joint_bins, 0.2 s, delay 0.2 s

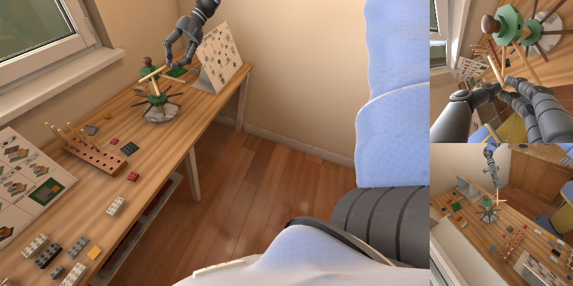R joints 117 41 -125 84 -37 59 -117, 860 -174 326, -18 71 -68, -2 -69 -72, 0, tips 0 -10 175, 15 15 178, -15 3 175. Torso joints 585. Base. Camera 128 -37 687, 59 -26 -76, -40 -91 0

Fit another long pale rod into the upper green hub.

124 133 120 110 147 144 96 0 128 128 128 128 128 128 128 128 128 128 128 128 128
